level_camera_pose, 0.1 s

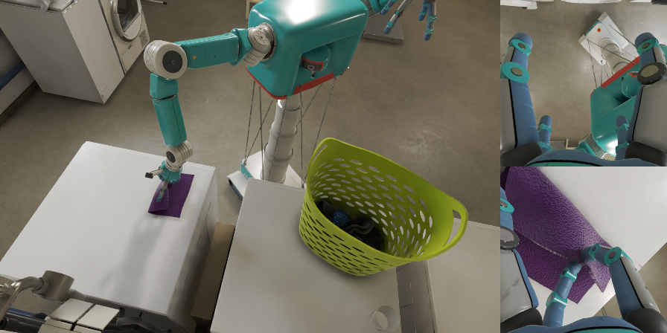R -263 964 597, -36 93 6, 15 0 99, 126, tips 0 -91 113, 5 0 121, 0 88 115, -10 0 123. L 449 397 775, 0 100 -1, -83 0 -55, 126, tips 0 73 123, 73 0 123, 0 -73 123, -73 0 123. Camera 1877, 5 82 57, 100 -6 0
R434741399464593506515500599126t500500500i500500500m500500500r500500500 L612599444500600499417500445126t500500500i500500500m500500500r500500500

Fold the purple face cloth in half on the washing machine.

R436741399464593506516500599126i494500497r510500495
